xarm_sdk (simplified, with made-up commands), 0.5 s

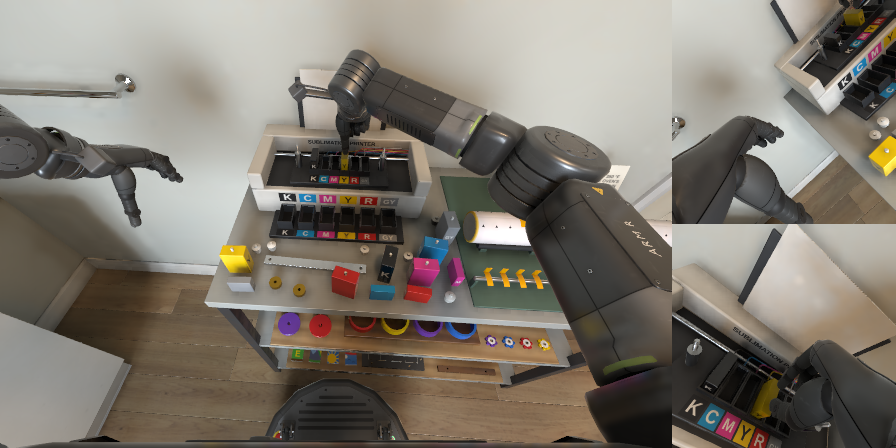R 643 -22 166, 0 0 -100, 100 -7 0, 6, tips 15 31 124, 16 60 126, 6 43 74, -10 41 66, -22 39 59. L 438 342 194, 0 0 -100, -97 25 0, 96, tips 15 12 123, 21 -106 124, 4 -106 125, -13 -107 122, -28 -104 102. Base. Head 0 50. Camera 81 3 562, 62 0 -78, 0 -100 0
right.set_servo_cartesian([643.1, -21.5, 166.0, 179.9, 0.1, 86.1])
right.set_gripper_position(51)
right.move_thumb(15.1, 31.1, 124.4)
right.move_index(15.5, 60.3, 125.5)
right.move_middle(6.4, 43.5, 73.9)
right.move_ring(-9.8, 40.6, 65.5)
right.move_little(-21.6, 39.4, 59.2)
left.set_servo_cartesian([438.3, 342.0, 193.5, -179.8, 0.0, -104.5])
left.set_gripper_position(850)
left.move_thumb(15.1, 12.0, 123.1)
left.move_index(21.1, -105.7, 124.2)
left.move_middle(4.0, -106.2, 125.3)
left.move_ring(-12.5, -106.9, 121.5)
left.move_little(-28.1, -104.4, 102.2)
base.move(0.0, 0.0, 0.0)
head.move(0.0, 50.0)

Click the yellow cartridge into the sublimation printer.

right.set_servo_cartesian([643.3, -21.5, 161.1, 179.9, 0.1, 86.2])
right.set_gripper_position(31)
right.move_thumb(14.6, 33.0, 124.0)
right.move_index(15.1, 60.6, 125.6)
right.move_middle(6.5, 43.5, 74.0)
right.move_ring(-9.8, 40.6, 65.7)
right.move_little(-21.1, 39.4, 59.7)
left.set_servo_cartesian([438.2, 342.0, 193.5, -179.8, -0.1, -104.5])
base.move(0.2, 0.0, 0.0)
